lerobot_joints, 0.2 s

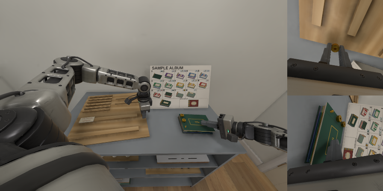R joints 89 18 -135 61 24 38 154, 567 -5 63, 15 85 -50, 8 50 86, 0. L joints 89 62 -108 106 85 -73 4, 413 293 60, 0 0 -100, 66 75 0, 21. Torso joints 459. Base. Camera 108 54 497, 63 49 -60, 62 -79 0
{"right_j1.pos": 88.7, "right_j2.pos": 17.6, "right_j3.pos": -134.5, "right_j4.pos": 60.7, "right_j5.pos": 23.5, "right_j6.pos": 37.9, "right_j7.pos": 154.3, "right_grip.pos": 0, "left_j1.pos": 89.4, "left_j2.pos": 61.6, "left_j3.pos": -107.6, "left_j4.pos": 106.4, "left_j5.pos": 84.5, "left_j6.pos": -72.9, "left_j7.pos": 4.3, "left_grip.pos": 19, "t1.pos": 459.5, "forward.pos": 0.0, "left.pos": 0.0, "turn_left.pos": 0.0}

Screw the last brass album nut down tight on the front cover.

{"right_j1.pos": 88.6, "right_j2.pos": 17.6, "right_j3.pos": -134.5, "right_j4.pos": 60.6, "right_j5.pos": 23.5, "right_j6.pos": 38.0, "right_j7.pos": 154.3, "right_grip.pos": 0, "left_j1.pos": 92.7, "left_j2.pos": 57.5, "left_j3.pos": -107.1, "left_j4.pos": 106.0, "left_j5.pos": 87.4, "left_j6.pos": -75.5, "left_j7.pos": 18.7, "left_grip.pos": 14, "t1.pos": 459.8, "forward.pos": 0.0, "left.pos": 0.0, "turn_left.pos": 0.0}
